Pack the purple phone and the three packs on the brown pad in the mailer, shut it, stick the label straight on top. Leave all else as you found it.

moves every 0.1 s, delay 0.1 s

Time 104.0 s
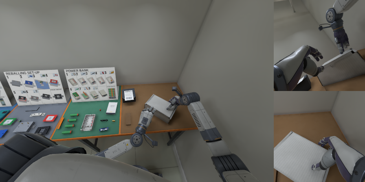C547 R564649357455589502551524582081t513500625i524595625m506595625r490540566l478539560e589617254 L521642340535552578479586453027t513474624i525432626m506432626r490460566l478460558e425633252

R499504498506500496500t500501500 L459506524496480501500
R499504498506500496500t500500499 L459506525496480501500t501500500l501501501e503501500
R499504499506500496500t501499499 L458507526496480501500i500501500m500501500e501501506
R499504499504500497500 L457507527496481501500e504501506
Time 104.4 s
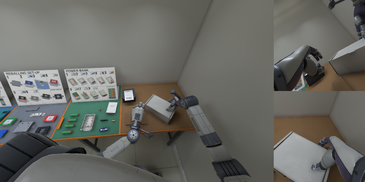C547 R563650357460591510552514584081t514500624i524595625m506595625r490540566l478539560e589619251 L503645351512557582492582444028t514474624i524432625m506432626r490460566l479461559e426633251

Rt500499500i500501500m500501500 L459507526496482500500t501499501e505501506
R501500501502501498500t500488499i500508500m500511500 L466505521496484500500e504501508
R505494504503501496500t500486498 L474504517497487500500
R513488506502503494500t500489498i500507499 L485502510
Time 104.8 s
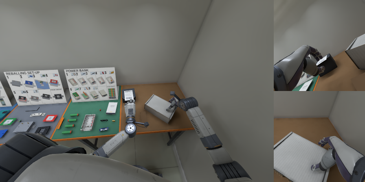C547 R564650357462592512553511584088t515496624i524599626m506598626r490540566l478539560e589619250 L488648359495561579505580440026t515474625i524433625m506433626r490460566l479461560e427633253

R521485506498506492500t501498500 L494501503500497500500
R522488504495507492500
R518491503495505493500t500502501
R511495502497503496500
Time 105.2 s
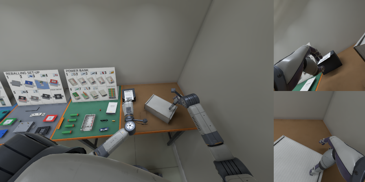C547 R572645359473596512560507580096t515487623i524605625m506606625r490540566l478539560e591616255 L484648362489562578509579439026t515473625i524433625m506433626r490460566l479461560e429634253

hold
hold
L500499500
hold
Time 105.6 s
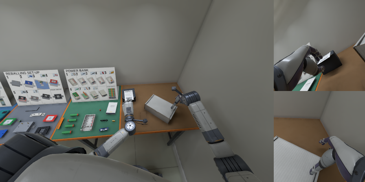C547 R574644359475596511561507579096t515487623i524605625m506606625r490540566l478539560e591615255 L484648362489562578509579439026t515473625i524433625m506433626r490460566l479461560e429634253

L500500503
L498501511
L497502519
L496503523
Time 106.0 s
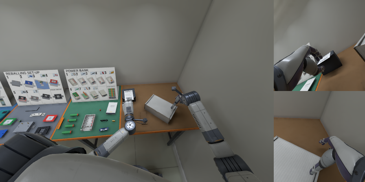C547 R574644359475596511561507579096t515487623i524605625m506606625r490540566l478539560e591615255 L484648364489561578509579439026t515473625i524433625m506433626r490460566l479461560e429634255

L496502522
L497500519
R500500500 L498499514
hold
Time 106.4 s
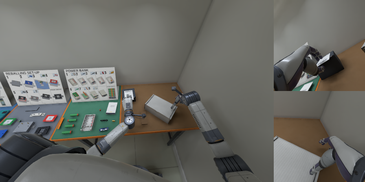C547 R574644359475596511561507579096t515487623i524605625m506606625r490540566l478539560e591615255 L482649373489561578509579439026t515473625i524433625m506433626r490460566l479461560e431634262

hold
L500500500t500496500i500502500m500503500
Lt500494500i500505500m500506500
Lt500494500i500505500
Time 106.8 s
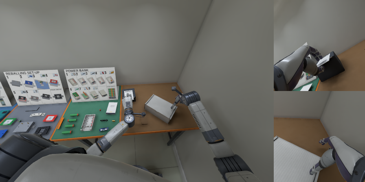C547 R574644359475596511561507579096t515487623i524605625m506606625r490540566l478539560e591615255 L482649374489562578509579439024t515473625i524433625m506434626r490460566l479461560e431634262

Lt500494500i500505500m500506500
Lt500494500i500505500m500506500
Lt500494500i500505500m500506500
Lt500494500i500506500m500506500
